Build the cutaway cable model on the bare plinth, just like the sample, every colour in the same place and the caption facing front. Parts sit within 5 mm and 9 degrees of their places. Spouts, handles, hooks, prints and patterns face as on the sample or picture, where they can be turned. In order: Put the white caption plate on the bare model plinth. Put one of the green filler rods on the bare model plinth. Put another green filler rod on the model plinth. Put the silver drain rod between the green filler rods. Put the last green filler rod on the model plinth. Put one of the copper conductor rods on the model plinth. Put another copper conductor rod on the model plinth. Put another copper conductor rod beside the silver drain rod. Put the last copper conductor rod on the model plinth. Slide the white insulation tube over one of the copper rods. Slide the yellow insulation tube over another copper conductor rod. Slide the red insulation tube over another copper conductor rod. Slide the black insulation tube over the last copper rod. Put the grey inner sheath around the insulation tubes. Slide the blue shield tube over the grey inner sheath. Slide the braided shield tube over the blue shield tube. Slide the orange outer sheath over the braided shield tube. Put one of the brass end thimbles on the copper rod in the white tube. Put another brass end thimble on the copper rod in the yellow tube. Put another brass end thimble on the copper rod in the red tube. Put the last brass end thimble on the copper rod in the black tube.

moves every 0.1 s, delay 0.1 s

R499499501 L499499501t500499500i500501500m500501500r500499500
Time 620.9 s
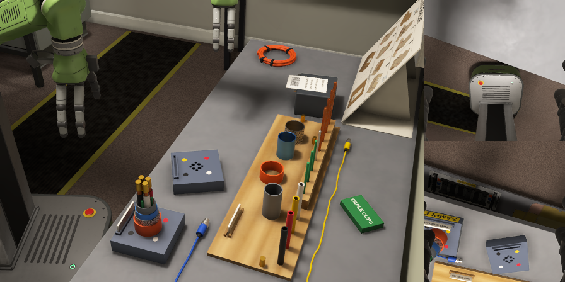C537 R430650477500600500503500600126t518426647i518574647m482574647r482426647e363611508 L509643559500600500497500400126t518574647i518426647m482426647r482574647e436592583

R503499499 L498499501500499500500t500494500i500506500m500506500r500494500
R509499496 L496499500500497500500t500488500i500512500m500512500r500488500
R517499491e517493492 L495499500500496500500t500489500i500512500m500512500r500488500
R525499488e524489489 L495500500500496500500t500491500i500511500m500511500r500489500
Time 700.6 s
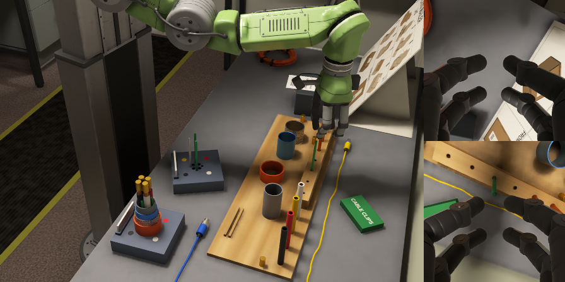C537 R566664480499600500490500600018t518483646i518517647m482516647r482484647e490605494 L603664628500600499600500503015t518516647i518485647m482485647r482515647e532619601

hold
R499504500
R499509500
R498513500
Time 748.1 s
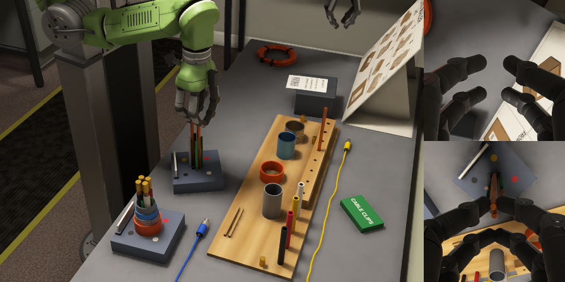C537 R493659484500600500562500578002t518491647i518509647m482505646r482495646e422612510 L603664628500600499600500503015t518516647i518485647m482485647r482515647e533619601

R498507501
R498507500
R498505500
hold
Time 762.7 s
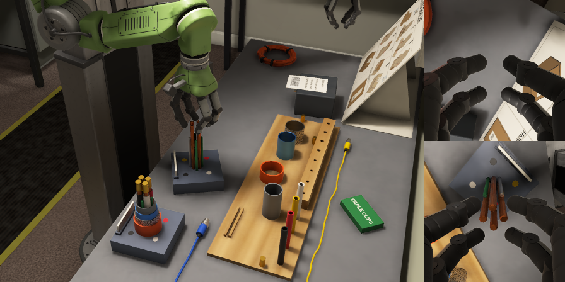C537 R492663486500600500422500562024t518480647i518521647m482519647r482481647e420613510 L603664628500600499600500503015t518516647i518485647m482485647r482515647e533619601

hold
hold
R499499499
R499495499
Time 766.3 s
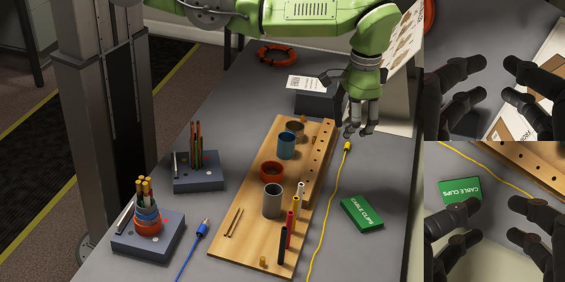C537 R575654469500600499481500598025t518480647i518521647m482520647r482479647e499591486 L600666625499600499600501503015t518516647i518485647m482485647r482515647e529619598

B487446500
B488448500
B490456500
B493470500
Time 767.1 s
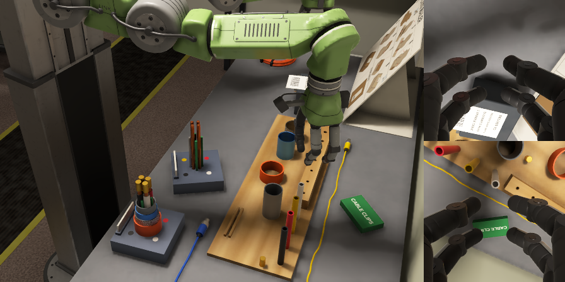C537 R553654448500600500480500598025t518480647i518521647m482520647r482479647e477591466 L578664604500600499600500503015t518516647i518485647m482485647r482515647e508619578

hold
hold
hold
hold
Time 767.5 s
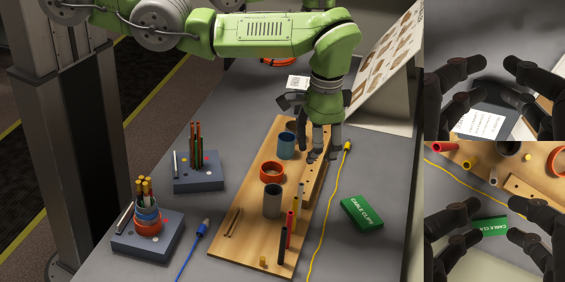C537 R553654449500600500480500598025t518480647i518521647m482520647r482479647e477591466 L578665605500600499600500503015t518516647i518485647m482485647r482515647e507620578

hold
hold
hold
R498505500
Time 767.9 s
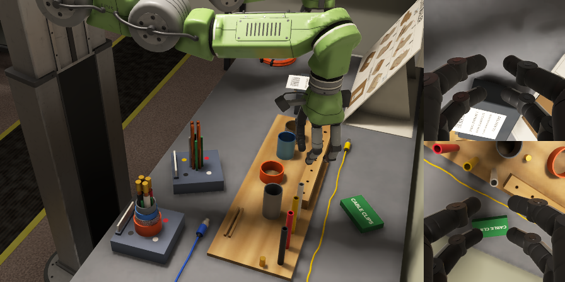C537 R553654448500600500481500598025t518480647i518521647m482520647r482479647e477591466 L578664604500600499600500503015t518516647i518485647m482485647r482515647e508619578

R497512499500500500500
R497519499
R499521500
R500522501
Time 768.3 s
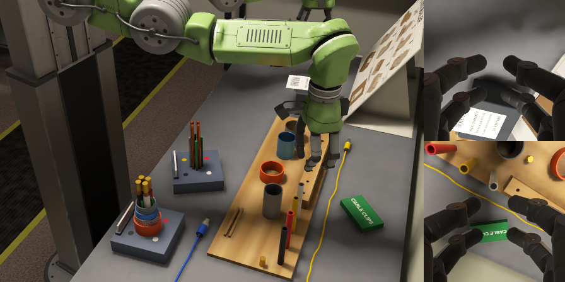C537 R553660448500600500480500598025t518480647i518521647m482520647r482479647e477592466 L578664604500600499600500503015t518516647i518485647m482485647r482515647e507619578

R500519502
R499513501
R498508500
hold
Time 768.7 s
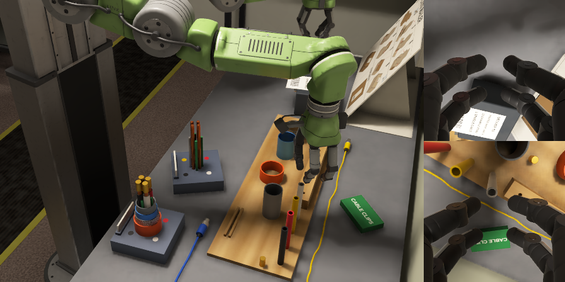C537 R553667449500600500480500598025t518480647i518521647m482520647r482479647e478594466 L578665604500600499600500503015t518516647i518485647m482485647r482515647e508619578

hold
hold
hold
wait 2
R498498500
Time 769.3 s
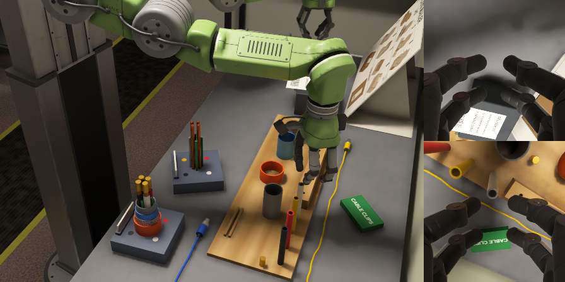C537 R553668449500600500480500598025t518480647i518521647m482520647r482479647e478594466 L578664604500600499600500503015t518516647i518485647m482485647r482515647e508619578

R498497500
hold
hold
hold
R498502499
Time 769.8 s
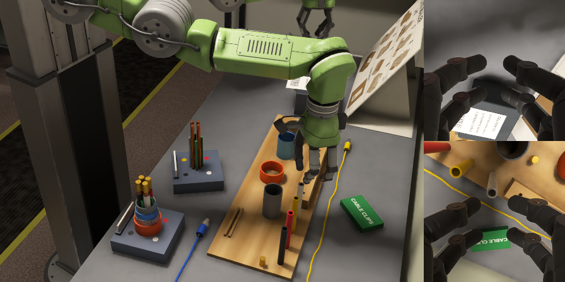C537 R553667449500600500480500598025t518480647i518521647m482520647r482479647e478594466 L578664604500600499600500503015t518516647i518485647m482485647r482515647e508619578

R498506499
R497510498
R497511498
R497511499
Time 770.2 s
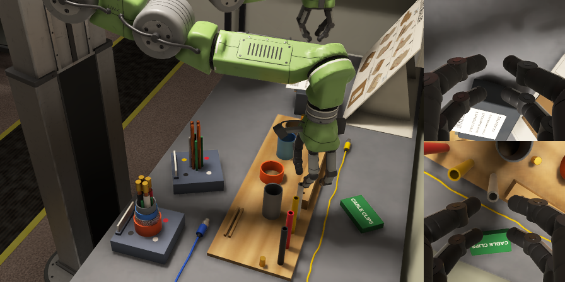C537 R553670449500600500481500598025t518480647i518521647m482520647r482479647e478594465 L578664604500600499600500503015t518516647i518485647m482485647r482515647e508619578

R497510500500501500500
R498507500
R499504500
R498502500
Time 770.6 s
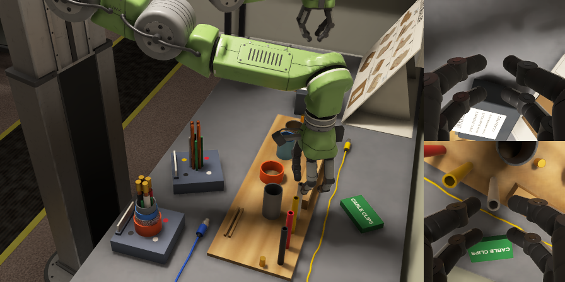C537 R553675448500600500481500598025t518480647i518521647m482520647r482479647e479595465 L578664604500600499600500503015t518516647i518485647m482485647r482515647e508619578

hold
hold
hold
Rt500505500i500494500m500495500r500505500
hold
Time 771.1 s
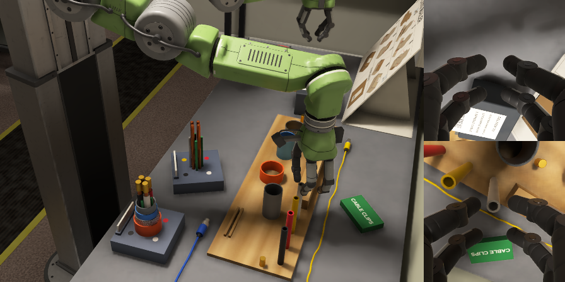C537 R553675448500600500481500598025t518480647i518521647m482520647r482479647e479595465 L578664604500600499600500503015t518516647i518485647m482485647r482515647e508619578

Rt500505500i500494500m500495500r500505500
Rt500505500i500493499m500495500r500506500
Rt500505500i500494499m500495500r500505500
Rt500505500i500494500m500495500r500505500
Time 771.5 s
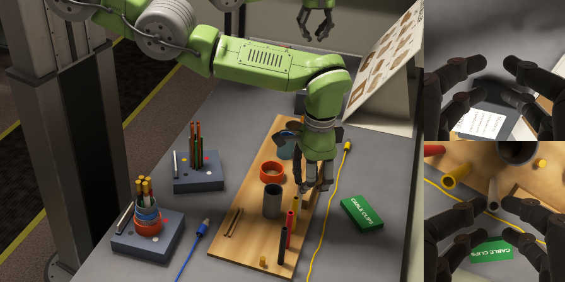C537 R553675448500600500481500598012t518486647i518514647m482515647r482485647e479595465 L578664604500600499600500503015t518516647i518485647m482485647r482515647e508619578

Rt500500499i500499500m500494500r500506500
Rm500494500r500506500
Rm500494500r500506500
Rt500503499i500495498m500498498r500502498
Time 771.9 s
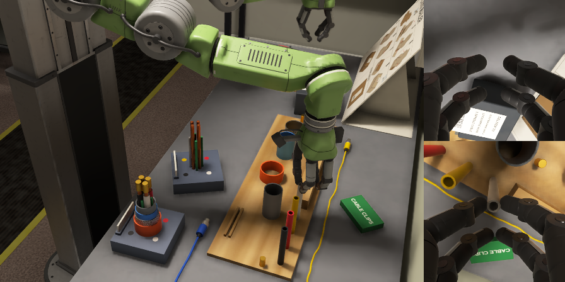C537 R553675448500600500481500598010t518486647i518513648m482509647r482491647e479595465 L578664604500600499600500503015t518516647i518485647m482485647r482515647e508619578

Rt500505498i500492497m500496497r500504497
Rt500505499
R499497500i500494498
R498494500m500497499r500503499
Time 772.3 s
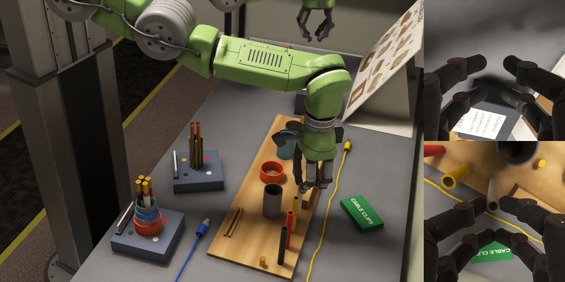C537 R553675448500600500481500598009t518487646i518512647m482507646r482494646e479595465 L578664604500600499600500503015t518516647i518485647m482485647r482515647e508619578

R498488500
R498482499
R498472500
R496465501
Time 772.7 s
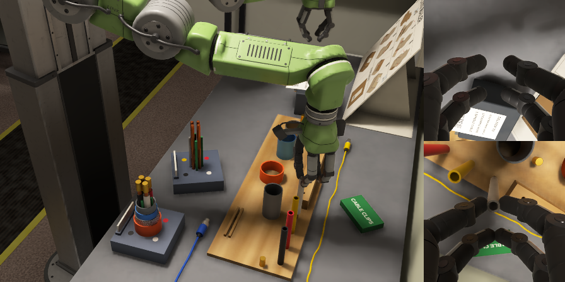C537 R553670448500600500481500598009t518487647i518512647m482507646r482493646e478595465 L578664604500600499600500503015t518516647i518485647m482485647r482515647e508619578

R492460504500503500500
R486458507500506500500
R478462511501509501500
R471470516501513501500
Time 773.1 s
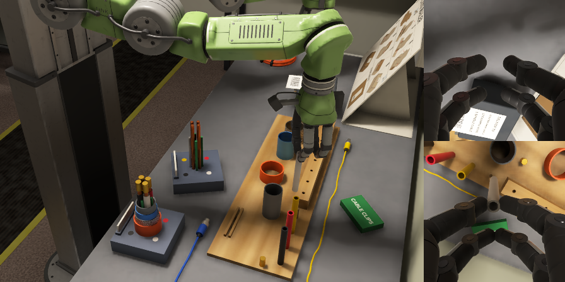C537 R550655450501600499485501599009t518487647i518512647m482507646r482493646e474593467 L578664604500600499600500503015t518516647i518485647m482485647r482515647e508619578

R465478519500516501500
R461482522500518501500
R459483523501518501500
R458483523501518501500
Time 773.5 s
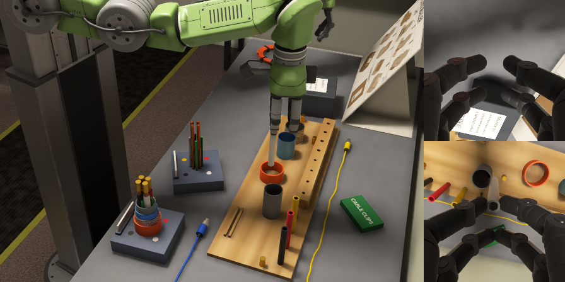C537 R537645457501600499507501600009t518487647i518512647m482507646r482493646e461594471 L578664604500600499600500503015t518516647i518485647m482485647r482515647e508619578

R458483523501519501500
R458483522501519501500e465496510
R459484522501518501500e467500509
R460484521500518501500e469501508
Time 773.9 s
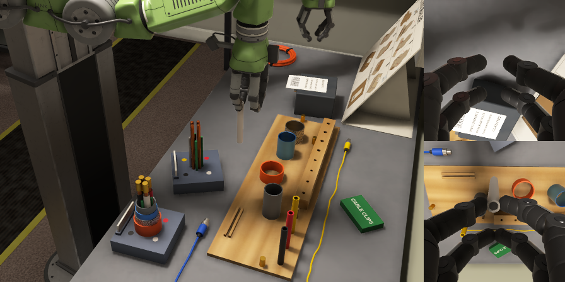C537 R520638467501600500533500595009t518487647i518512647m482507646r482493646e445593476 L578664604500600499600500503015t518516647i518485647m482485647r482515647e508619578

R463486520500516502500e472501506
R468490517501514502500e477501505
R475495514501511501500e482502503
R480501510501509501500e485502502
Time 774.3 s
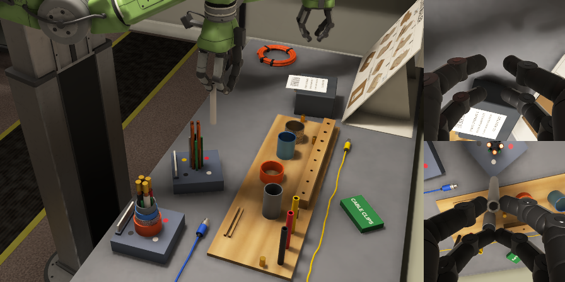C537 R505632475501600500553500585009t518487647i518512647m482507646r482493646e432594479 L578664604500600499600500503015t518516647i518485647m482485647r482515647e508619578

R485504507501506501500e490504501
R490506504500504501500e494506501
R494505502e498505500 Le501501500
hold
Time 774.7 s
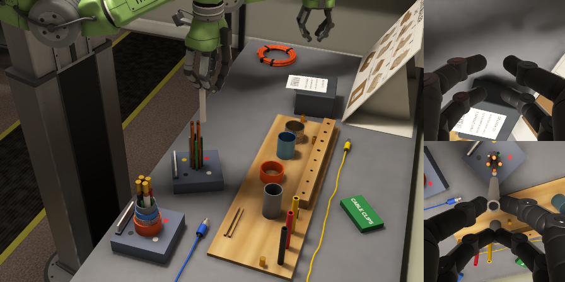C537 R499633479500600500562500579009t518487647i518512647m482507646r482493646e427596480 L578664604500600499600500503015t518516647i518485647m482485647r482515647e508620578

R498500501
R498500501501501500500
R498500500
R498500499500500500500
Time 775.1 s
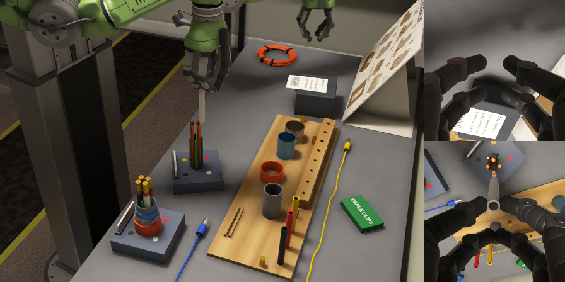C537 R499633479500600500562500578009t518487647i518512647m482507646r482493646e426597480 L578664604500600499600500503015t518516647i518485647m482485647r482515647e508620578

hold
R497501501
R495502502
R494504503
R494505503
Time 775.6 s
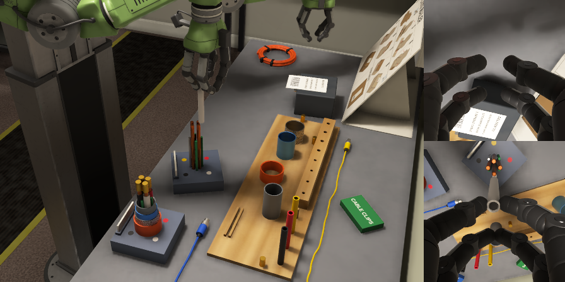C537 R498634479500600500562500578009t518487647i518512647m482507646r482493646e425597480 L578664604500600499600500503015t518516647i518485647m482485647r482515647e508620578

R495506502
R497505501
R498506500
R499506500
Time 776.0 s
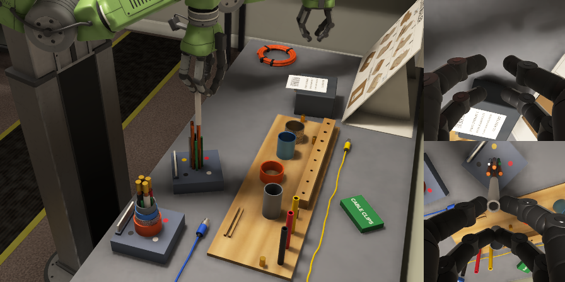C537 R497636480500600500562500578009t518487647i518512647m482507646r482493646e424599480 L578664604500600499600500503015t518516647i518485647m482485647r482515647e508620578

R499508499
R499510499
R499514500
R499518500e497507500
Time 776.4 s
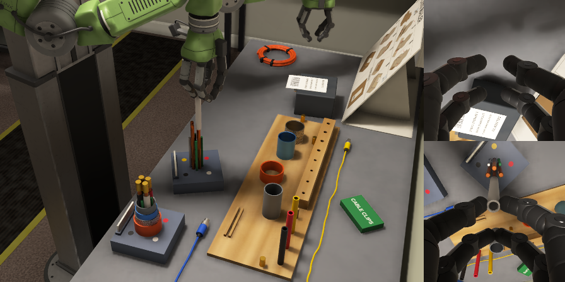C537 R497640480500600500562500578009t518487647i518512647m482507646r482493646e424602480 L578664604500600499600500503015t518516647i518485647m482485647r482515647e508620578

R499523500e495506500
R498528500
R498530500
R499530499
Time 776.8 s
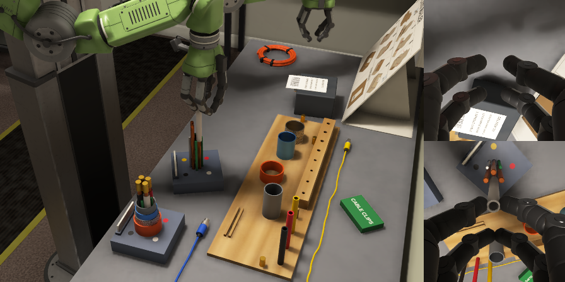C537 R497650480499600500562500578009t518487647i518512647m482507646r482493646e422605480 L578664604500600499600500503015t518516647i518485647m482485647r482515647e508620578

R500529499
R499526499
R498522499
R498518500
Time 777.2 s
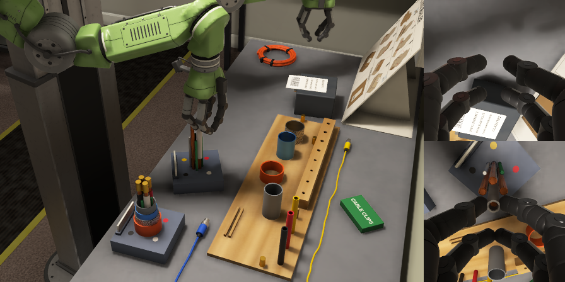C537 R497661480499600500562500578009t518487647i518512647m482507646r482493646e421611480 L578664604500600499600500503015t518516647i518485647m482485647r482515647e508620578

R499514500
R499509500
R498505500
R498502500
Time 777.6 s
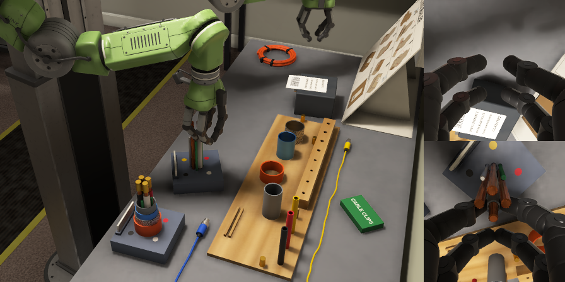C537 R497669480500600500562500578009t518487647i518512647m482507646r482493646e421613480 L578664604500600499600500503015t518516647i518485647m482485647r482515647e508620578

hold
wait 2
R499500499
R499501499
hold
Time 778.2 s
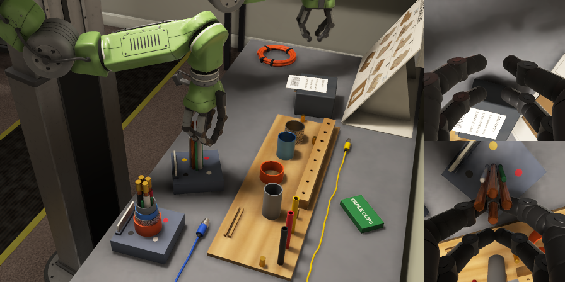C537 R497669480500600500562500578009t518487647i518512647m482507646r482493646e420613480 L578664604500600499600500503015t518516647i518485647m482485647r482515647e508620578

hold
Ri500496499m500498499r500502499
Rt500501500i500499500m500499500r500501500
Rt500499500i500501500m500501500r500499500
